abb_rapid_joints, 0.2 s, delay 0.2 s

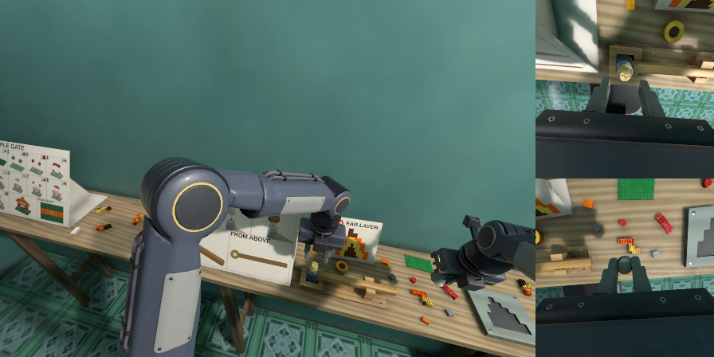R joints -6 12 -20 106 -16 44 -6, 455 -331 141, 26 0 -97, 0 -100 0, 19. L joints -34 39 0 88 -18 65 44, 446 -20 135, 0 -1 -100, 0 -100 1, 40. Torso joints 452. Base. Camera 57 21 680, 78 20 -60, 25 -97 0
T_ROB_R: MoveAbsJ [-6.4,11.5,-20.4,106.2,-16.3,44.3,-5.7], vmax, fine, tool0;
T_ROB_R: g_MoveTo 18.6;
T_ROB_L: MoveAbsJ [-33.9,39.5,0.3,87.8,-18.1,65.1,43.7], vmax, fine, tool0;
T_ROB_L: g_MoveTo 40.4;
Set_torso [451.5];
Set_base [0.0,0.0,0.0];

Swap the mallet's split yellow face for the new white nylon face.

T_ROB_R: g_MoveTo 0.0;
T_ROB_L: MoveAbsJ [-33.7,40.2,0.1,88.2,-18.3,64.1,43.9], vmax, fine, tool0;
Set_base [0.1,0.2,0.0];
